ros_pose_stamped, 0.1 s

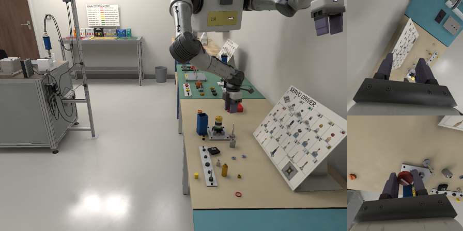R 337 -114 116, 0 0 -100, 99 -14 0, 34. L 713 -75 538, 36 -3 -93, -13 -99 -2, 55. Base. Camera 1199 -976 633, -78 47 -42, 51 86 0
right_pose: {position: {x: 0.3374, y: -0.1142, z: 0.1163}, orientation: {x: 0.753, y: 0.658, z: 0.002, w: 0.001}}
right_gripper: {position: 0.0342}
left_pose: {position: {x: 0.7126, y: -0.0755, z: 0.5380}, orientation: {x: 0.981, y: -0.067, z: 0.183, w: 0.005}}
left_gripper: {position: 0.0550}
base: {forward: 0.0000, left: 0.0000, turn_left: 0.000}

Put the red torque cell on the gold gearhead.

right_pose: {position: {x: 0.3440, y: -0.1520, z: 0.1273}, orientation: {x: 0.668, y: 0.744, z: 0.002, w: 0.001}}
right_gripper: {position: 0.0232}
left_pose: {position: {x: 0.7126, y: -0.0753, z: 0.5379}, orientation: {x: 0.981, y: -0.067, z: 0.182, w: 0.004}}
